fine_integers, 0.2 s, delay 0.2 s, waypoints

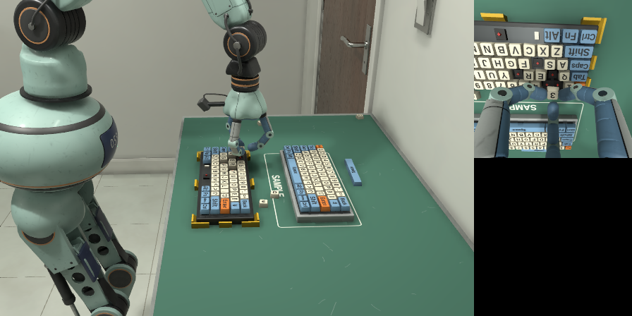R 431 -156 52, 0 1 -100, 47 88 1, 17, tips 0 -18 133, 14 9 133, -12 7 132. Base. Camera 380 -1203 540, 3 90 -43, 100 -3 0
43099,-15564,5176,-7633,-30432,-184,1716,0,-1839,13276,1450,925,13284,-1209,734,13162,0,0,0

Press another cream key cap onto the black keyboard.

43062,-16449,4635,-7307,-30537,-23,1470,0,-1718,13253,1358,764,13157,-1211,699,13124,0,44,-1
